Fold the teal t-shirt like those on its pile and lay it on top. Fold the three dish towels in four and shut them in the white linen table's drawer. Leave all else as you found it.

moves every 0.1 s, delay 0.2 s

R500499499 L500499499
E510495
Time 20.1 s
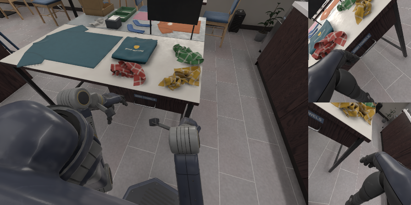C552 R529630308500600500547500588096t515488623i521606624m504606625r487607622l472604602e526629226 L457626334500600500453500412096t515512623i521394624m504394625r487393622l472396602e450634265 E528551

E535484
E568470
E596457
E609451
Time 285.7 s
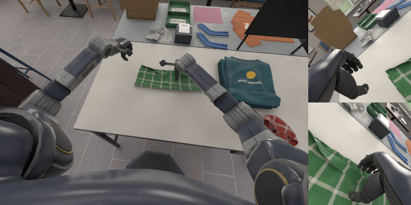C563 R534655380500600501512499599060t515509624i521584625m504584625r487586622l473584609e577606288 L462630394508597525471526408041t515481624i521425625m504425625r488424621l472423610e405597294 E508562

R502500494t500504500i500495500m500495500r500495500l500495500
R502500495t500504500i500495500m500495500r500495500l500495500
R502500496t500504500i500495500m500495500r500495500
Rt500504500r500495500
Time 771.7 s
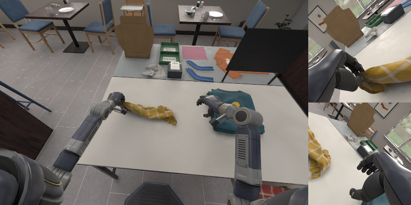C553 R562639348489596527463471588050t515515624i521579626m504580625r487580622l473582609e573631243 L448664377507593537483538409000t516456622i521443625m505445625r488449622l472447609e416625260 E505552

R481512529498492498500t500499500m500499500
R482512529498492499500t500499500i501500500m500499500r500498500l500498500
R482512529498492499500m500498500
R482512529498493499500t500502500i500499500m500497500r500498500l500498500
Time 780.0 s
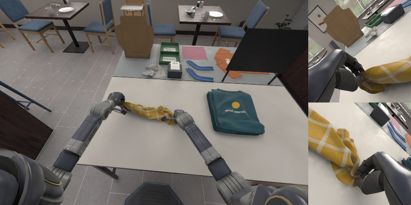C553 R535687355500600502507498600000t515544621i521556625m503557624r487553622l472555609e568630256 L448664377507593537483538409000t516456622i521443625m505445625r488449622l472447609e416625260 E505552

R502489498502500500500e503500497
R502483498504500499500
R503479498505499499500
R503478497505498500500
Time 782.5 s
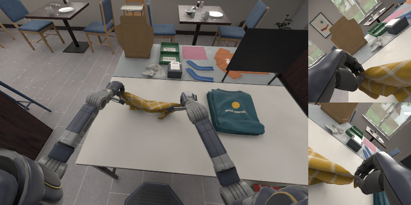C553 R541646362502595532504468595000t515544621i521556625m503557624r487553622l472555609e569631252 L450646383509591541480542411000t516456622i521443625m505445625r488449622l472447609e412621266 E505552

R504473508505501500500 L502474508503500500500e495491512
R504474508504501500500 L503474508503500500500
R504474509504500500500 L503474508503501499500
R503474509504500500500 L504474508503501499500
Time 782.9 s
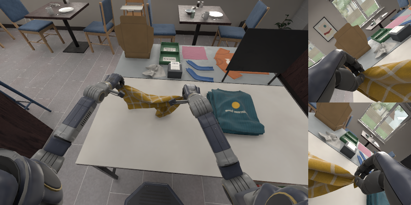C553 R542634366502593538505462592000t515544621i521556625m503557624r487553622l472555609e572629257 L451635387510589545480546414000t516456622i521443625m505445625r488449622l472447609e409617271 E505552

R503473508504501500500 L503474508503500499500
R503473508505501500500 L503474508503500499500
R503473508505500499500 L503473509504501500500
R504473508504500499500 L503473509503501500500
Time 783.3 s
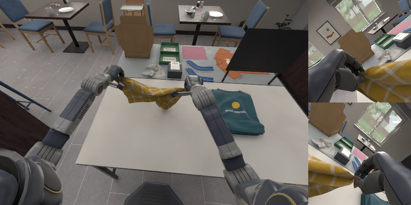C553 R543623370503590543505457590000t515544621i521556625m503557624r487553622l472555609e574626263 L452624392512587549480550416000t516456622i521443625m505445625r488449622l472447609e407613276 E505552

R503474508504501500500e508490517 L503472509503500499500
R503474509505501500500 L503472509503500499500
R503474509505500500500 L503472509503501499500e496484515
R503473509504500500500 L503472509503501499500e496483515
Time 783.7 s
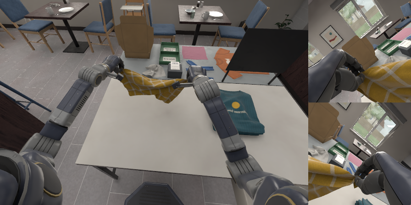C553 R544611375504587549506451587000t515544621i521556625m504557624r487553622l472555609e577622270 L453612396513584552480554418000t516456622i521443625m505445625r488449622l472447609e406609282 E505552

R503474508504501500500 L503473509503500499500e499485515
R502479506504501500500 L503478508503500500500
R501485504 L503484505
R501492502501500500500 L501491502501500500500
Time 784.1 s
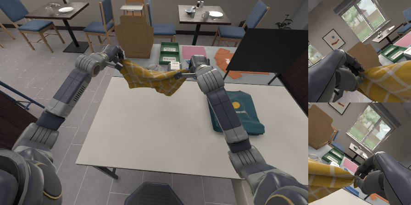C553 R545600379504584554506445584000t515544621i521556625m504557624r487553622l472555609e579618276 L455600401514582556480558421000t516456622i521443625m505445625r488449622l472447609e405602288 E505552

hold
hold
hold
hold
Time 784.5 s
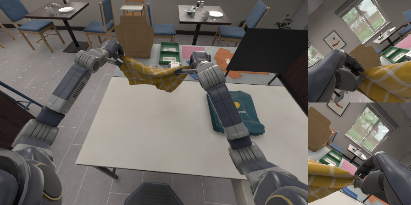C553 R546597381504583556506444583000t515544621i521556625m504557624r487553622l472555609e579616279 L455597403514581557480559421000t516456622i521443625m505445625r488449622l472447609e405600290 E505552

L501499498
hold
L501499498
hold
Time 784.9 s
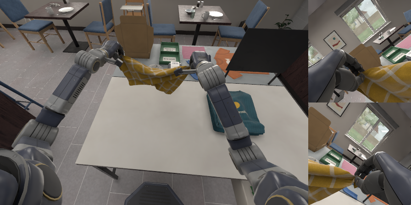C553 R546597381504583556506444583000t515544621i521556625m504557624r487553622l472555609e579616279 L455597402514581557480559422000t516456622i521443625m505445625r488449622l472447609e405600290 E505552

hold
hold
hold
hold
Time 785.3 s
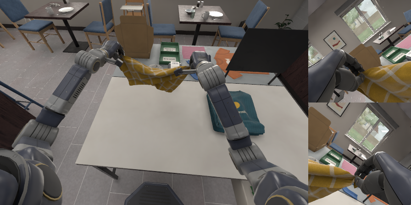C553 R546597381504583556506444583000t515544621i521556625m504557624r487553622l472555609e579616279 L455597402514581557480559422000t516456622i521443625m505445625r488449622l472447609e405600290 E505552

hold
hold
hold
hold
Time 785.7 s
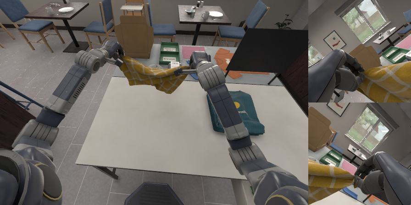C553 R546597381504583556506444583000t515544621i521556625m504557624r487553622l472555609e579616279 L455597402514581557480559422000t516456622i521443625m505445625r488449622l472447609e405600290 E505552

hold
hold
hold
R500503495 L500503494499500500500
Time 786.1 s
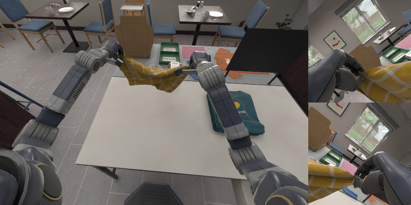C553 R546597381504583556506444583000t515544621i521556625m504557624r487553622l472555609e579616279 L455597402514581557480559422000t516456622i521443625m505445625r488449622l472447609e405600290 E505552

R500506492499500500500 L500507489
R500509489498499500500 L499511484498499501500
R500512487497499500500 L499514480497499501500
R499514486497499500500 L500516479496499501500
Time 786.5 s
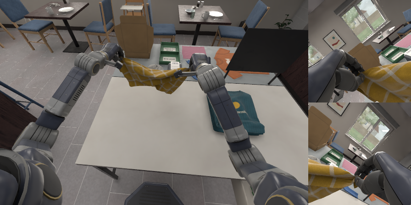C553 R545599379504584555506445583000t515544621i521556625m504557624r487553622l472555609e579617277 L455600399514582556480558421000t516456622i521443625m505445625r488449622l472447609e405602288 E505552

R499515486497499500500 L499516480496499501500
R500515486497499500500 L499516480497500501500
R500515486497499500500 L499517479497500501500e499510485
R499514486497499501500 L499517479496499501500e499509485
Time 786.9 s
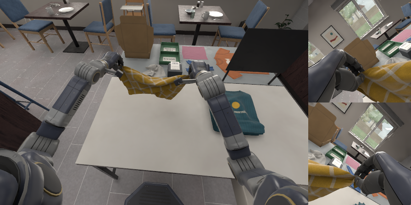C553 R545606373503586551505449586000t515544621i521556625m504557624r487553622l472555609e578621272 L454607391512585551480553417000t516456622i521443625m505445625r488449622l472447609e405607282 E505552

R499515486496499501500 L499517480496499501500
R499515486496499500500 L499517481496499501500
R500515487497499500500 L499517480497499501500
R500515486497499500500 L498517478497499500500
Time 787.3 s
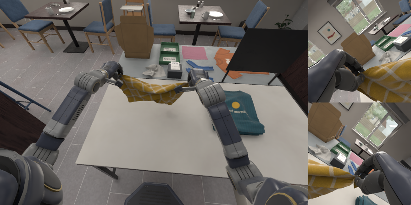C553 R545612368502588547504453588000t515544621i521556625m504557624r487553622l472555609e577625266 L454614383511587548481549415000t516456622i521443625m505445625r488449622l472447609e405612275 E505552

R499515484497499500500e497506485 L497518477497499500500
R499516484497499500500 L497518476497499501500
R499516484496499500500 L497517476497499501500
R499516485496499500500 L497518478497499501500e506509478
